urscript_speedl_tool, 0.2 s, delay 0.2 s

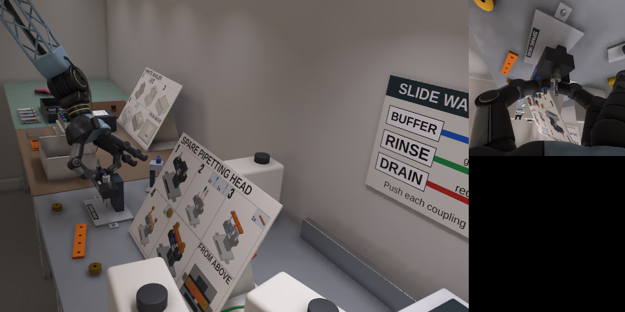R -327 481 995, 44 82 -36, 63 1 78, 25, tips 0 -26 158, 30 125 157, 0 23 160, -30 125 157. Camera 592, 3 37 93, 100 -8 0

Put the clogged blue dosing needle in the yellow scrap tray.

speedl(in_tool([0.000, 0.000, 0.000, 0.00, 0.00, 0.00]), a=5)
rq_move(233)
set_thumb([0.000, 0.008, 0.000])
set_index([0.000, 0.000, 0.000])
set_middle([0.000, -0.015, 0.000])
set_ring([0.000, 0.000, 0.000])
